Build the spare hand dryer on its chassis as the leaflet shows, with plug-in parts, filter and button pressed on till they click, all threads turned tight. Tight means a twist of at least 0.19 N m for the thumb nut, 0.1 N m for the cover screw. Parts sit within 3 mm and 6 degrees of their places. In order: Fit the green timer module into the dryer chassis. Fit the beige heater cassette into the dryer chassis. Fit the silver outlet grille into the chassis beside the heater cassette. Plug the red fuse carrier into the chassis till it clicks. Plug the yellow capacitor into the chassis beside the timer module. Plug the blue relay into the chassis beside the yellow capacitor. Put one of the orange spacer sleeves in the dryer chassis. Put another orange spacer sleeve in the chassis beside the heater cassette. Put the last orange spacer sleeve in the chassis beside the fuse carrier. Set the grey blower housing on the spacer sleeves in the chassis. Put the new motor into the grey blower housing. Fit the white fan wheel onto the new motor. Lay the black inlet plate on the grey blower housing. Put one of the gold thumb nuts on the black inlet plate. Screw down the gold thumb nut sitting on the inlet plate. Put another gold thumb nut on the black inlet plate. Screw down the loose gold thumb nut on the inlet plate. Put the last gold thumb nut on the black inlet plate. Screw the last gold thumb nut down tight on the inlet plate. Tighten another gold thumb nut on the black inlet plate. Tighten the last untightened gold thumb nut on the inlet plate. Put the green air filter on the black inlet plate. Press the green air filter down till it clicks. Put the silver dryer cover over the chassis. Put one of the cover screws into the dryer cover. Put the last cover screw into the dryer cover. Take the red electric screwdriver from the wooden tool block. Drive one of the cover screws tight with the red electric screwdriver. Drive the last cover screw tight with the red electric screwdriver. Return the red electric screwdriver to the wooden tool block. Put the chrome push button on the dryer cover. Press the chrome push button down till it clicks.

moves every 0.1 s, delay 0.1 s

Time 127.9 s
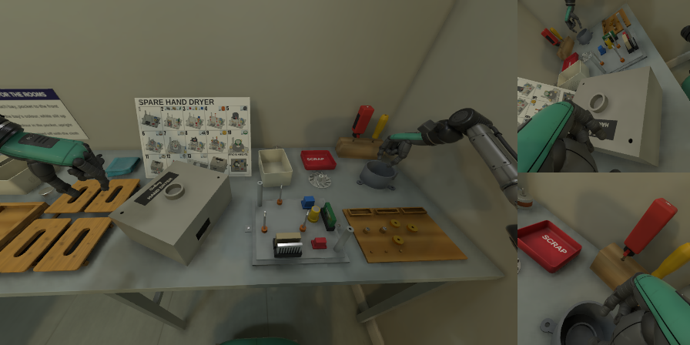C541 R617596378484599496476500597016t515525624i515569626m507543574r490540566l478539559e609560278 L406573317501600499405500468025t515481624i515425625m507457574r490460566l479461559e374536232

Rt500499501i500502500
Rt500488502i500515500m499503508r500500503l501500501
Rt497467499i500534495m498520531r499505523l501499512
Rt498452490i501549486m496557540r496536546l498513536
Rt499454483i503541485m498580524r495575539l493553542
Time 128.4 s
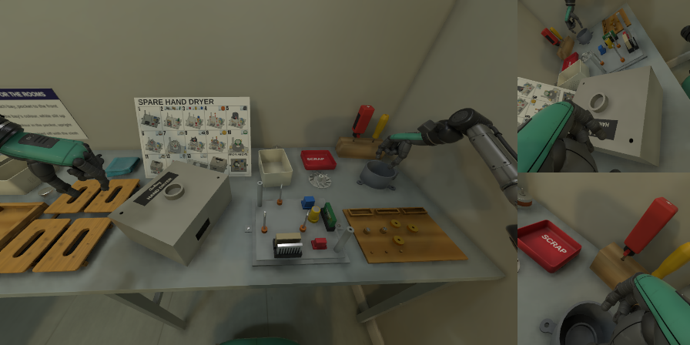C541 R617596378484599496476500597039t514512626i515584625m505547586r490540573l479538562e609560278 L406573317501600498405500468025t515481624i515425625m507457574r490460566l479461559e374536232

Rt501469482i504525487m500562504r497578516l490581515
Rt502485489i505513492m501531494r502551495l492568492
Rt502494494m501512495r503519493l497534482
Rr501511494l501510490
R500503500t500505504i501495504m500498503r500500502l503497503
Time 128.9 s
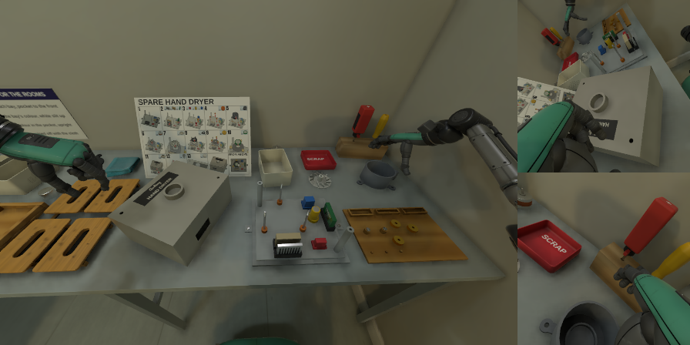C541 R617596378484599496476500597096t515464607i521629608m504626610r488623608l469619590e609560278 L406573317501600498405500468025t515481624i515425625m507457574r490460566l479461559e374536231

R500511499r500499503l502498503
R500519499t500504504i500495504m500495504
R500523499500501501500t500504504i500496504m500495504r500496504l501495505
R499523499i500496504m500495504r500494504l500495505
R499518499t500503502i500495504m500495504r500494504l500495505
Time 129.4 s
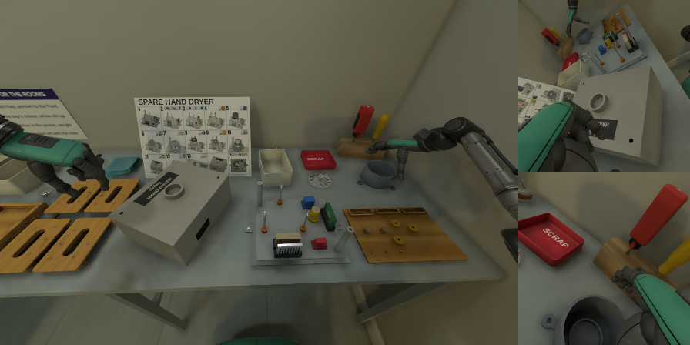C541 R617604378484599496477500597096t515470613i521623613m504623615r488623612l472615594e608563277 L406573317501600498405500468025t515481624i515425625m507457574r490460566l479461559e374536231

R500512499t500503501i500494504m500495503r500494504l500495504
R500505500t500503501i500494504m500495503r500495503l500495503
Rt500504502i500494503m500495503r500495503l500494504
Rt500504503i500495503m500496503r500495503l500493505
Rt500504503i500495503m500496503r500496503
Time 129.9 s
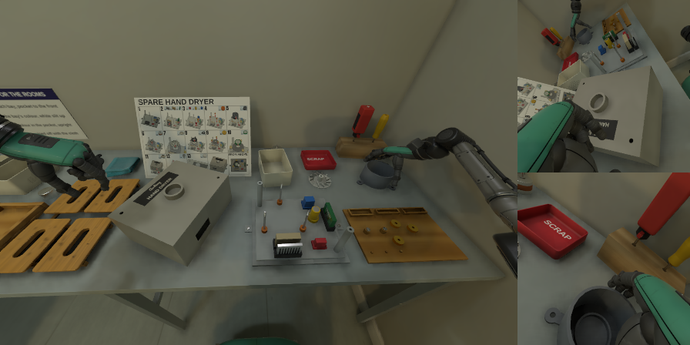C541 R617609378484599496477500597096t515476616i521614619m504615620r488614617l472604602e607564277 L406573317501600498405500468025t515481624i515425625m507457574r490460566l479461559e374536231

Rt500504503m500496503r500496503l500496502
Rt500504503i500496503m500495503r500495503l500500501
Rt500504502i500496503m500495503r500494502l500501499
Rt500507504i500494503m500494502r500494501
Rt500507503i500498501m500494501r500495500l500497502
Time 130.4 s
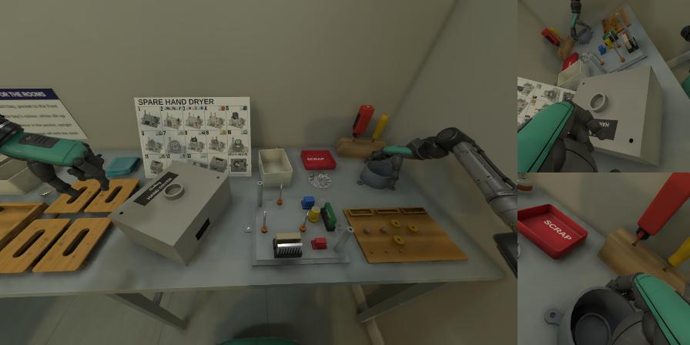C541 R616608378484599496477500597096t515481620i521610623m504609624r488607621l472601604e607564277 L406573317501600498405500468025t515481624i515425625m507457574r490460566l479461559e374536231

Rm500495500r500495500l500495503
Rt500501500m500495500r500495500
Rm500495500r500494500l500496502
Rm500495500r500494500l500495502
Rt500504501i500496501m500499500r499500500l500506498
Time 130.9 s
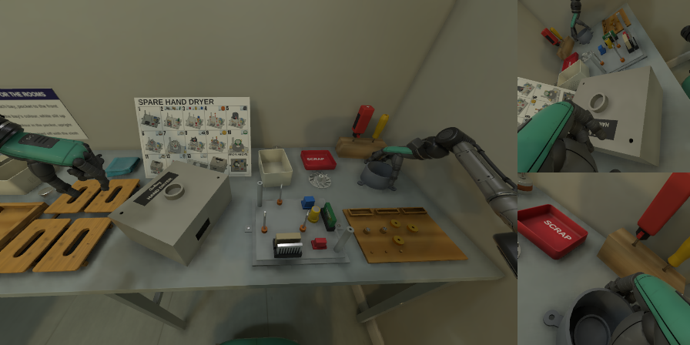C541 R617608378484599496477500597096t515484621i521609623m504600625r488597621l472592608e607564277 L407573317501600498405500468025t515481624i515425625m507457574r490460566l479461559e374536231

Rt500516504i499490503m500498500
Rt500527505i499486504m500494501r500502500
Rt500531504i499486504m500491501
Rt500528504i499485504m500489501
Rt500531505i499478505m500484500r500495500l499498501
Ri499477505
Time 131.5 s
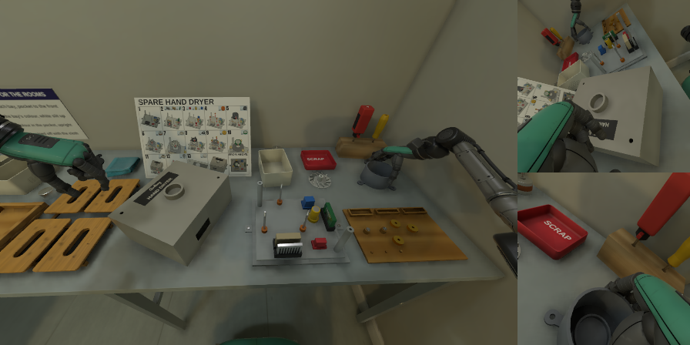C541 R617608378484599496477500597096t515490623i521607624m504601625r488598621l473597606e607564277 L407573317501600498405500468025t515481624i515425625m507457574r490460566l479461559e374536232

Rt500533505r500495501
Ri499481504
R500500500500502500500
R500496500500506500500m501486499r500498500
R501493500500512500500
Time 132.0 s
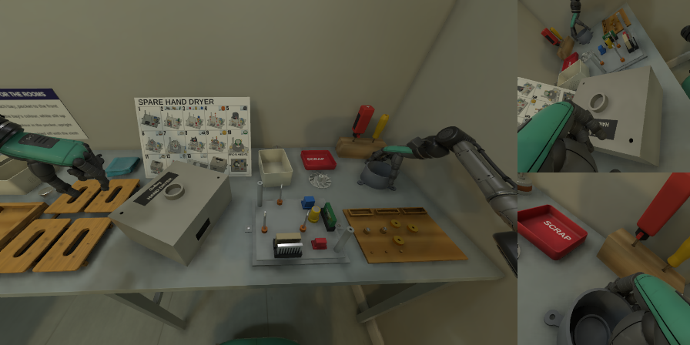C541 R616608378484599495479501598096t515486622i521604625m504600626r487596622l472594607e608564276 L406573317501600498405500468025t515481624i515425625m507457574r490460566l479461559e374536231

R501490499500520500500
R500490499501526500500
R499492499501528500500
R499494500500529500500
R500495500500529500500
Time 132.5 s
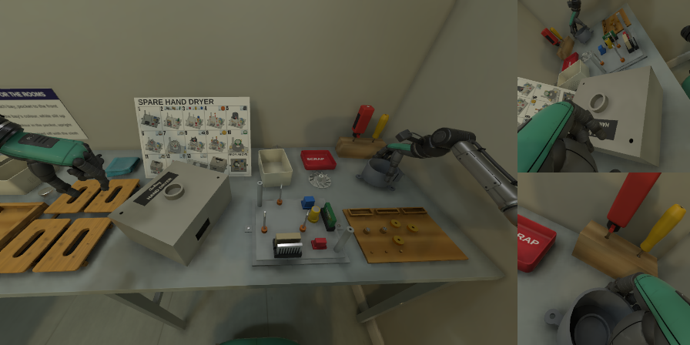C541 R617604378484599503521500598096t515487623i521604624m504601625r487597621l472594607e613566268 L406573317501600498405500468025t515481624i515425625m507457574r490460566l479461559e374536232

R500496500500530500500
R499499500500530501500
R499500500500529501500
R500501500500528500500
R500503500500525499500e490502511
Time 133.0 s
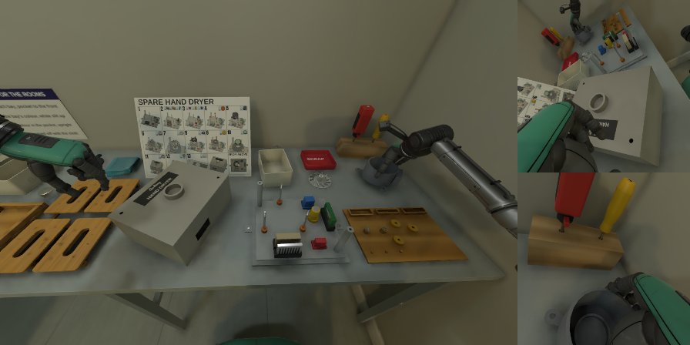C541 R617603378488599512569500572096t515487623i521604624m504601625r487597621l472594607e610569270 L406573317501600498405500468025t515481624i515425625m507457574r490460566l479461559e374536231

R500505500500519500500
R500505500500511500500i499483504m501485500r501496501
R500504500499505500500
hold
Rt499534505r500498500
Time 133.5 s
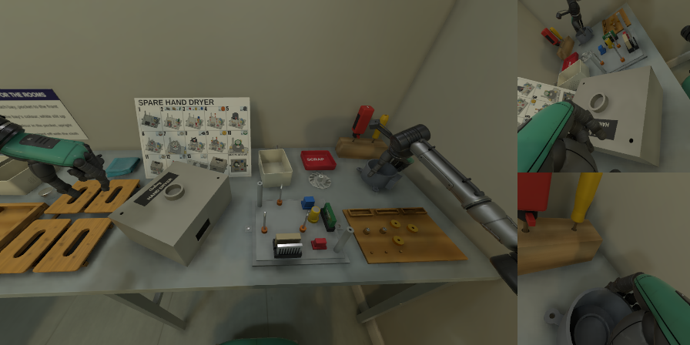C541 R617606378492599514585500553096t515487623i521606624m504601625r487597622l472594607e608570273 L406574317501600498405500468025t515481624i515425625m507457574r490460566l479461559e374536231

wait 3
R500499499
hold
R500499499
Rm500484500r501496501
hold
hold
R500501500r500498500
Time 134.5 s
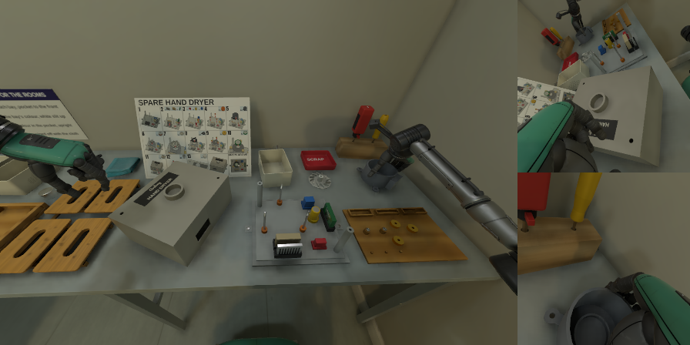C541 R617606378491599514585500553096t515487623i521606624m504601625r488597622l472594607e608570273 L406574317501600498405500468025t515481624i515425625m507457574r490460566l479461559e374536231

R500504501499499499500
R500506501
R500505501499500500500
R500503500
R499501500
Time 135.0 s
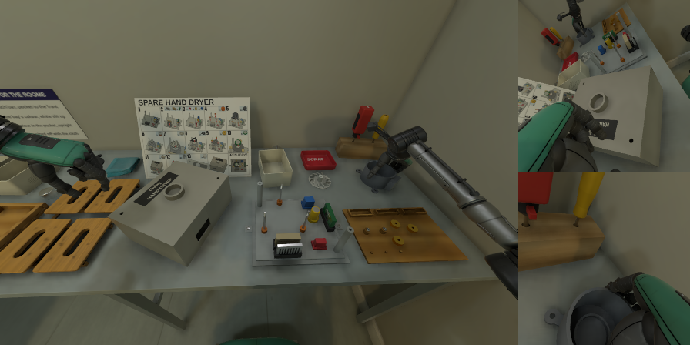C541 R617608379492599512584500554096t515487623i521606624m504601625r487597622l472594607e607570274 L406574317501600498405500468025t515481624i515425625m507457574r490460566l479461559e374536232

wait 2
R500501500t499528505i499484504m501486501r501497500
R500502500t499511503i500494502m500494500r500499500
Rt500499500i500501500m500501500r500501500
Rl500501499
Rt500500499i500501499m500502500r500502500l500502499
R500500500t500500499i500501499m500502500r500503500l500503499
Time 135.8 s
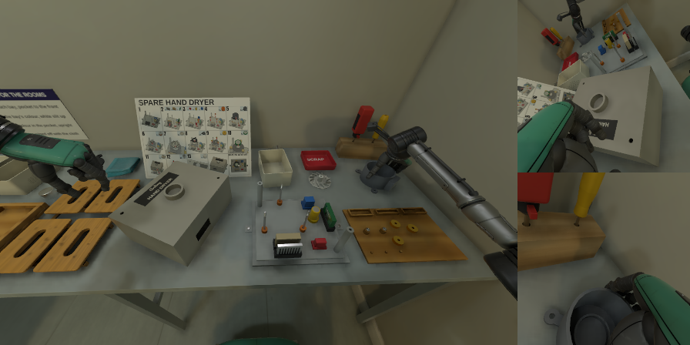C541 R617608379492599512584501554096t515484622i521608623m504603625r487598622l472593608e607570274 L407574317501600498405500468025t515481624i515425625m507457574r490460566l479461559e374536232

R500490500500499499500t500496497i500504497m500505499r500506500l499506497
R500478500500496500500t500492495i500510494m500514494r500516495l499514492
R500472499501487500500t500494497i500507496r500515494l500517489
R500474499501477500500r500511495
R500483499500471500500l500507495
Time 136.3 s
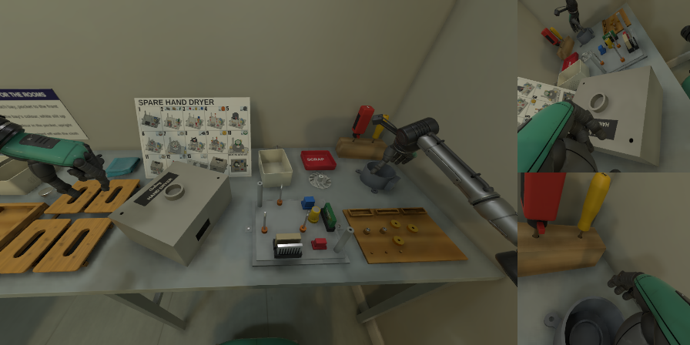C541 R617600378491599511576500565096t515478617i521616618m504616620r487614617l472610598e609568273 L407574317501600498405500468025t515481624i515425625m507457574r490460566l479461559e374536231

R501492499500469501500r500502499
R501499499500468501500
R500502500501467501500
R500505500501468501500
R500507500501470501500
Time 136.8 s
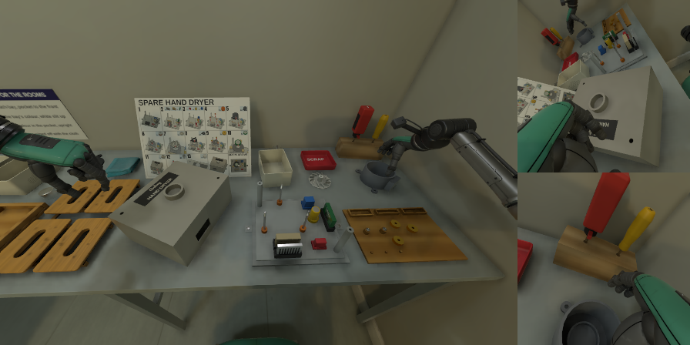C541 R617598378484599503522501598096t515478618i522616618m504617619r487617615l472614595e613565270 L406574317501600498405500468025t515481624i515425625m507457574r490460566l479461559e374536232

R500507500500476500500
R500505500500483500500
R500502500501491500500
hold
R500500499500500500500
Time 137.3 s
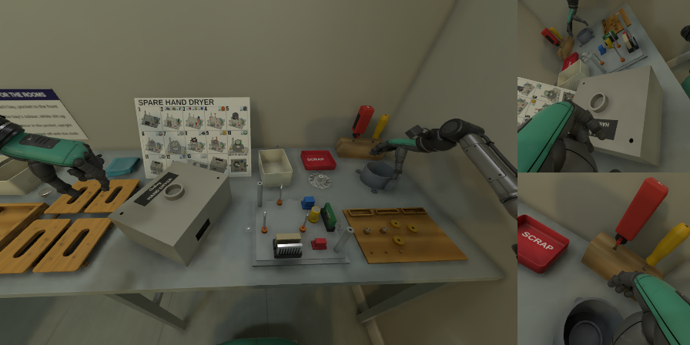C541 R617600378483599499494500600096t515478618i521616618m504617619r487617615l472614595e611564273 L406574317501600498405500468025t515481624i515425625m507457574r490460566l479461559e374536231

hold
hold
hold
R501510500t500505503i500494504m500494504r500495503l500495504
R501519499
R500521499499499500500i500493504m500494503r500495503l500495503
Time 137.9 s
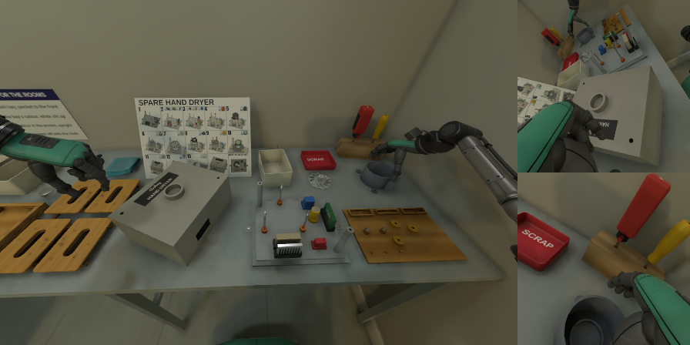C541 R617603378483599499495500600096t515480619i521614620m504614621r487615617l472611597e611565273 L406574317501600498405500468025t515481624i515425625m507457574r490460566l479461559e374536232

R500516500t500506503i500492504m500493503r500495503l500495504
R500509500t500506503i500493503m500494502r500495503l500494504
Ri500499500m500495501r500495502l500496503
R500501499500500499500t500502501m500495501r500495501l501497502
Rm500494500r500495501l501497501
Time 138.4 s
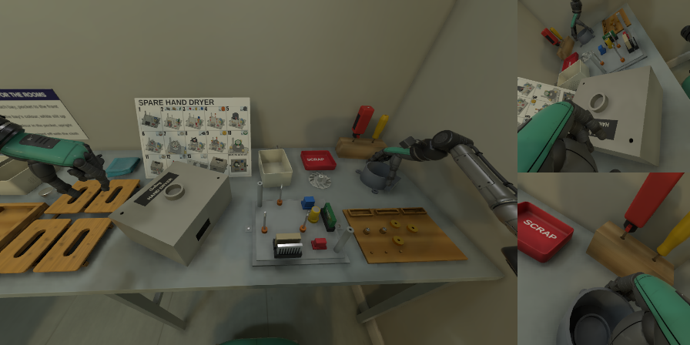C541 R617609378483599498494501600096t515484622i522608623m504605625r487607621l472604603e609566273 L407574317501600498405500468025t515481624i515425625m507457574r490460566l479461559e374536232

Rm500494500r500494500l500497502
Rt500508503i499498501m500499500r500496500
Rt500512504i499497501
Rm500499501
Rt500509503i500496501m500497501
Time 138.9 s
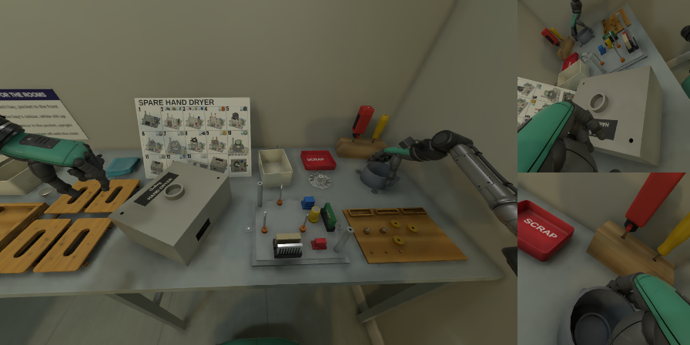C541 R617609378484599498494501600096t515487623i521609623m504605625r487601621l472600605e609566273 L407574317501600498405500468025t515481624i515425625m507457574r490460566l479461559e374536232

R501501501t499507502
Rm500495501
hold
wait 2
R500501500
hold
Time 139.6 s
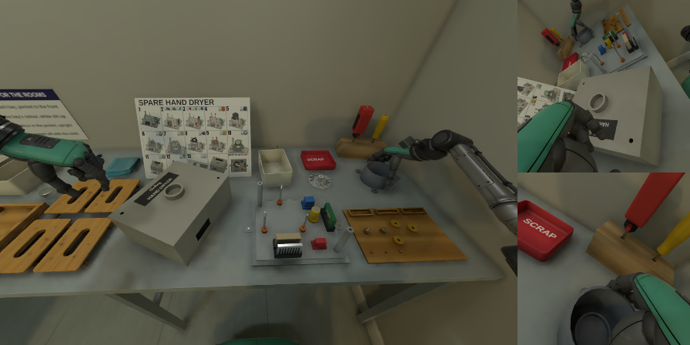C541 R617609378484599498494501600096t515487623i521607623m504604626r487601621l472600605e609566273 L407574317501600498405500468025t515481624i515425625m507457574r490460566l479461559e374536232

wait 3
R494492497501501500500
R485483493501503500500e513499485
R471476485501505500500
R458473478500507501500t499508502i501496501m500495500
R450474475500508501500t499509503i501495502
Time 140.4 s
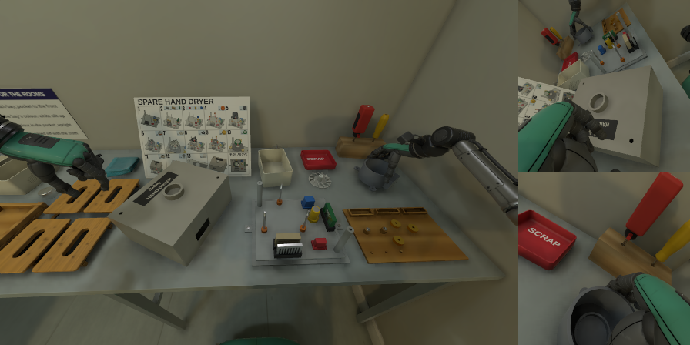C541 R608601373484599500499500600096t514488623i521607623m504604626r487601621l472600605e616566264 L406573317501600498405500468025t515481624i515425625m507457574r490460566l479461559e374536231

R448477474500509501500t500510503m500494500
R447479473499509501500t500511503i500495502
R448480473499509500500t501513503i499493502
R448481474499509500500t500514503
R447482474500509501500t500515504i499492503m500493501
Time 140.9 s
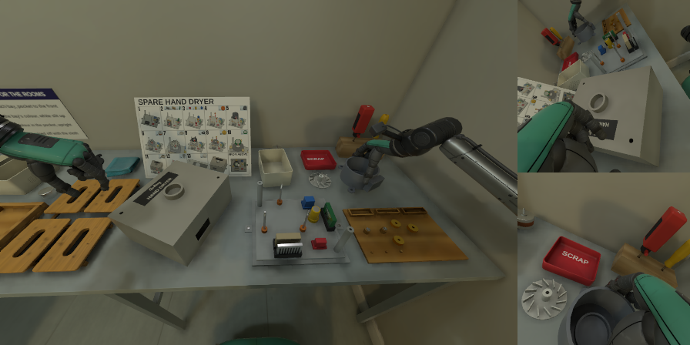C541 R581590359485599503517500599096t514489623i521607623m504604625r487601621l472600605e619565259 L406573317501600498405500468025t515481624i515425625m507457574r490460566l479461559e374536231

R447482474500509501500
R447483474499509500500t500516504i500490503m500492501
R447484474499509500500
R447485474500509500500t501519504i500488503
R446487474500509500500t501521505m501491501
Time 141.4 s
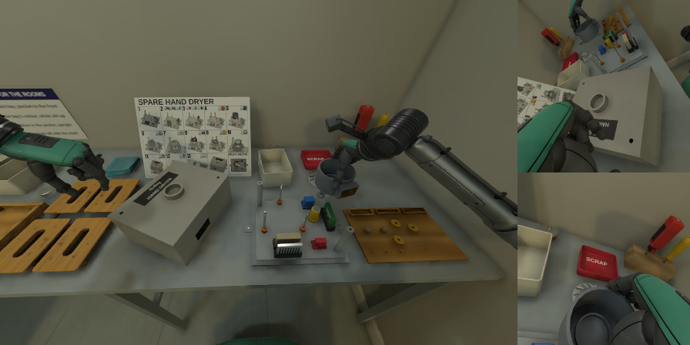C541 R556582346485599506532499595096t514488623i521607623m503604626r487601621l472600605e613570266 L406573317501600498405500468025t515481624i515425625m507457574r490460566l479461559e374536231

R446488474499509500500t501522505i499488503e463507535
R450490475499509500500t500523504m500490501e467495535
R453493477499507500500e481469536
R462499481499506500500t500525504i500487503m500488500e491458532
R474505486499505500500t500525504i500485504e493465522
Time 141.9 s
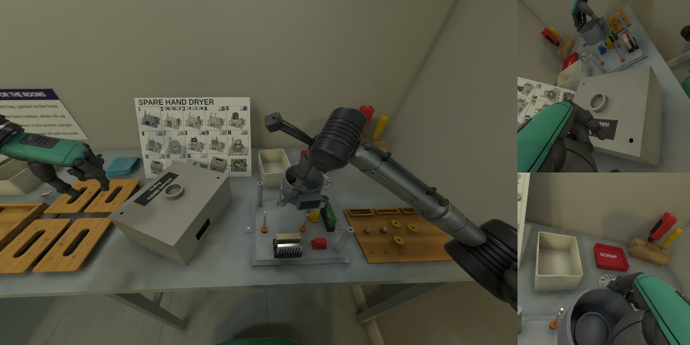C541 R528578333486599509547499588096t515490624i521606623m504604626r487601621l472600605e597568284 L407573317501600498405500468025t515481624i515425625m507457574r490460566l479461559e374536231

R485506492499503500500t501526504m500487501e494482512
R494502497e497493505
Re500498501
hold
hold
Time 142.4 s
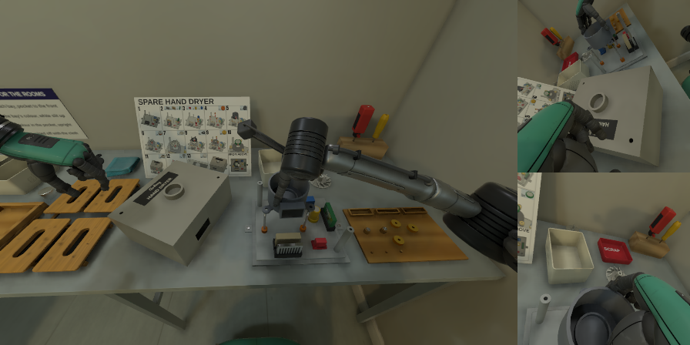C541 R521579329487599510552499586096t515490624i521606623m504604626r487601621l472600605e594558290 L407573317501600498405500468025t515481624i515425625m507457574r490460566l479461559e374536231

R500500500499501501500
hold
R499501499499501501500e500498501
R499502499e502495501
R500504499e503494500
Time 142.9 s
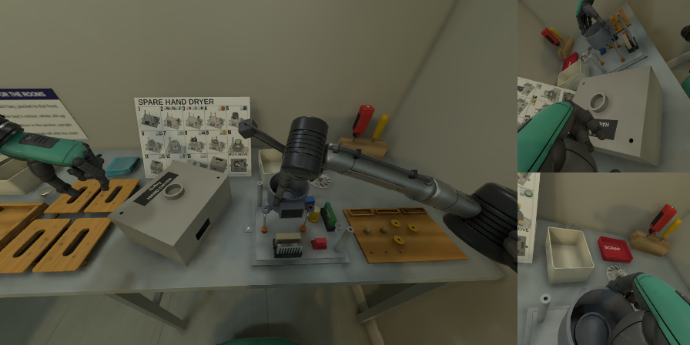C541 R520580329485599509553500585096t515490624i521606623m504604626r487601621l472600605e595557290 L406573317501600498405500468025t515481624i515425625m507457574r490460566l479461559e374536231

R500504500e503494500
R500504500t500525504i499484504e503494500
R501504500e503494500
R500504499499500500500e503494500
R500505499e502495500
